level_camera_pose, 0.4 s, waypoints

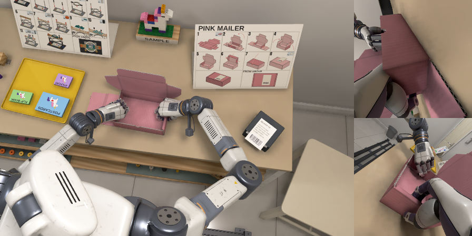R -52 1294 491, -19 98 8, -96 -20 17, 11, tips 17 27 125, 22 53 122, 6 54 121, -11 45 58, -22 42 50. L -242 1304 561, 10 55 83, -99 -1 12, 0, tips 15 -37 106, 20 -50 108, 6 -46 62, -10 -43 56, -22 -42 51. Base. Camera 1330, 0 94 35, 100 0 0
R487824373481598508404480517011t500500500i500500500m500500500r500500500l500500500 L440826390510555583401499512000t500500500i500500500m500500500r500500500l500500500 B500500500

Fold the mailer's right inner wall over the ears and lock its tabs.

R488829372479598504404479519041t498488499i501519503m500519504r501497505l501498505 L441827391510555583401499512000t505480486i504518485m500500501r500501500l501500500
